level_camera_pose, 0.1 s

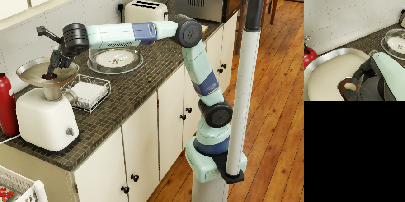R -381 589 1096, -54 84 -6, -12 0 99, 6, tips 16 30 125, 16 59 126, 7 44 68, -10 42 60, -22 40 55. Camera 894, -2 55 83, 100 3 0
R405647524446584494488500599006t500500500i500500500m500500500r500500500l500500500

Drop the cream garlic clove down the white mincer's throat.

R405647524446584494488500599015t500493500i499509500m500500502r500500502l500500502
